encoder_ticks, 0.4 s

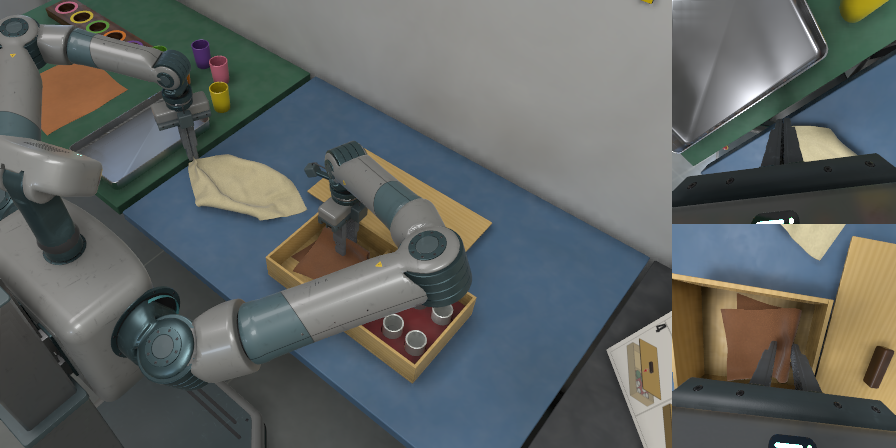R joints 114 40 -113 115 -77 76 -20, 541 -196 31, 0 0 -100, 100 0 0, 27. L joints 112 55 -111 120 100 -82 -53, 514 297 26, 0 0 -100, 91 -42 0, 2. Torso joints 524. Base. Camera -131 -754 1153, 48 42 -77, 65 -76 -1
3341,2507,759,3359,1172,2910,1818,27,3328,2678,781,3412,3183,1119,1441,2,524,0,0,2048

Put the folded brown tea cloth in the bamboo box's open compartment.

3364,2509,775,3353,1200,2933,1809,27,3328,2678,781,3412,3182,1119,1442,0,524,0,0,2048
